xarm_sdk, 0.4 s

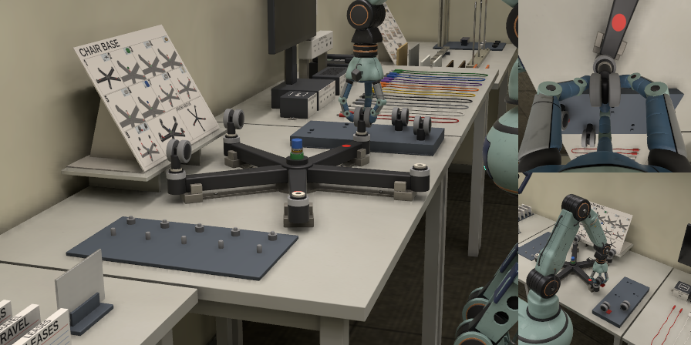R 377 -44 109, 0 4 -100, 87 -49 -1, 36, tips 0 -27 145, 24 14 145, -19 12 144. Base. Camera -111 2016 582, 34 -90 -28, -94 -34 -2
arm.set_servo_cartesian([376.8, -44.4, 109.1, -179.2, -2.0, 60.3])
arm.set_gripper_position(215)
arm.move_thumb(0.0, -27.1, 145.2)
arm.move_index(24.3, 14.1, 145.4)
arm.move_middle(-19.3, 11.9, 144.3)
base.move(0.0, 0.0, 0.0)

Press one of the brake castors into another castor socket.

arm.set_servo_cartesian([377.3, -44.4, 114.6, -179.1, -1.7, 60.2])
arm.set_gripper_position(126)
arm.move_thumb(1.0, 3.7, 129.4)
arm.move_index(-13.3, -7.5, 119.6)
arm.move_middle(13.3, -8.0, 120.8)
base.move(0.1, 0.1, 0.0)
